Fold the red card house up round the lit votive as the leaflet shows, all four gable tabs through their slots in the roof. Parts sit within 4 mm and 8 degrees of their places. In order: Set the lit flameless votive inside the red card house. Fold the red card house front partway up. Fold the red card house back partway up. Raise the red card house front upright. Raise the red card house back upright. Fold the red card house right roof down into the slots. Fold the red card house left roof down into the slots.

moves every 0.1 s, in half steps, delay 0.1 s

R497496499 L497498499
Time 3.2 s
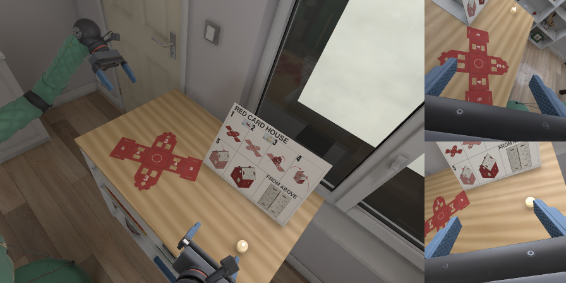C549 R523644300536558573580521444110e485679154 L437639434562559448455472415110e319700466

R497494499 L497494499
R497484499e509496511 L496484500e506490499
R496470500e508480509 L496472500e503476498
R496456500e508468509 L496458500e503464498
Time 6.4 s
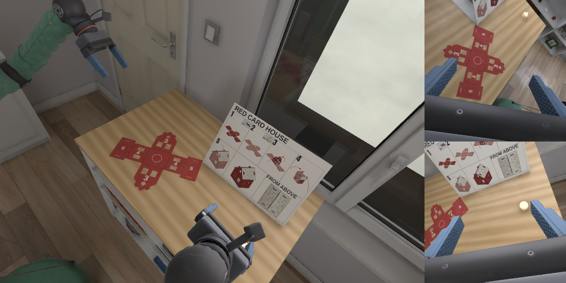C549 R531629304538570560572519433098e488647159 L435622425561571466479473406110e310665466

R529596518483516510496 L489590462511472522500
R527596519483516510500 L487592463511472522500
R528596516482516509496 L485590463510472520500
R528596516482516509500 L484590461510470520500
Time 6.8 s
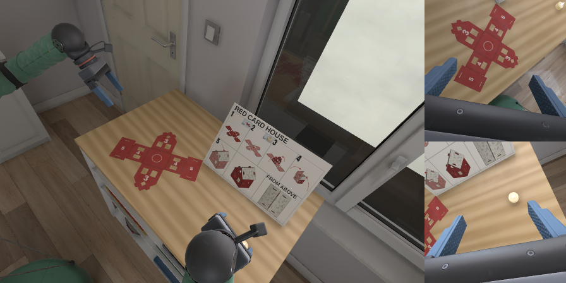C549 R537651308539580546561515423090e493655167 L434643417554582484503479402110e307666465

R526598517481516511496 L485592460511470522500
R526596517483516510500 L486590462511472522500
R529598518482516509496 L485590460511472522500
R526594517482516509500 L484588461510472520500
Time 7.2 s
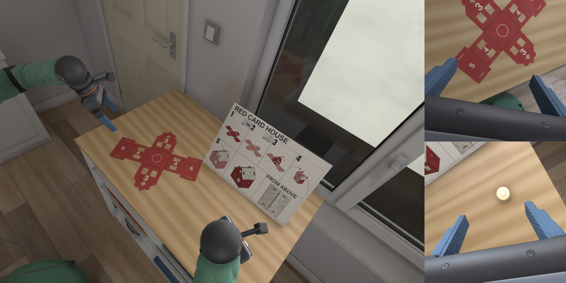C549 R544673311537588530551508414082e496664177 L431663408542591501528488405110e310670464

R523580514484514508496 L487574466508476516500e534506494
R517566513488510507500 L487562470506480515500e524476504
R510546508491508505496 L488542479504486511500e519468508
R507528503494506501500 L492526486502490508500e515482505
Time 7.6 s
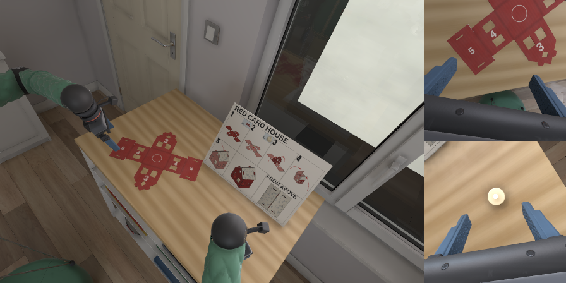C549 R549691315533593517543502410074e498671187 L429679401529595513545498411110e317670464

R502510503497502499496 L494510494e510494501
hold
R498496501500500500496
hold
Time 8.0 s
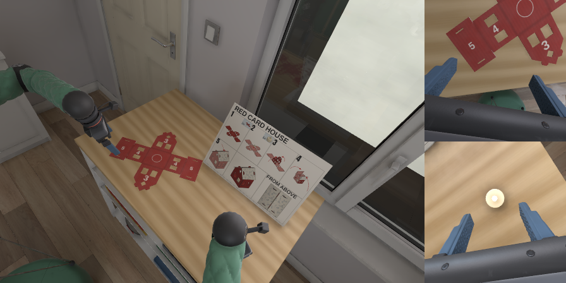C549 R550694315533593515541500409066e499673189 L429682400527595514547500412110e318667465

R497496499500500500496
hold
R496494500500500500497
R496492500 L496496500
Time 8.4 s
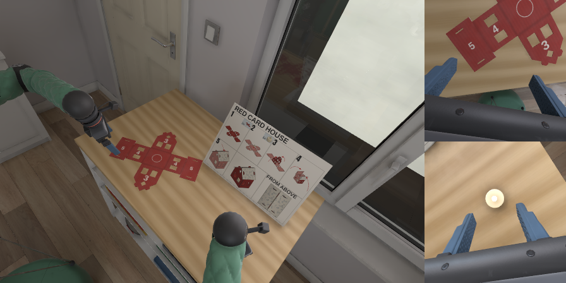C549 R550694315533593515541500409059e499673189 L429682400527595514547500412110e318667465

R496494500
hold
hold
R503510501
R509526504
